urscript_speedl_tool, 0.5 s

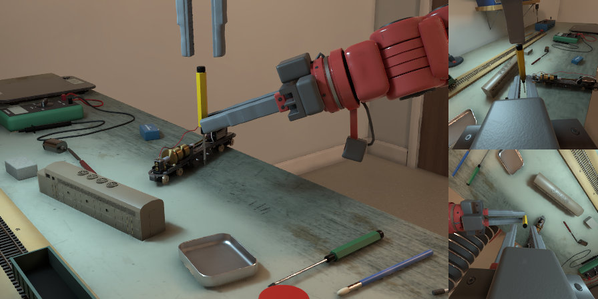R -27 97 664, 0 100 0, -97 0 25, 26. L -18 189 662, -91 34 24, 25 0 97, 10. Camera 1140, -1 32 95, 100 3 0

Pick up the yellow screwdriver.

speedl(in_tool([-0.003, 0.007, 0.060, 0.00, 0.00, 0.00]), a=5) # right
rq_move(171) # right
speedl(in_tool([0.000, 0.000, 0.000, 0.00, 0.00, 0.00]), a=5) # left
rq_move(254) # left
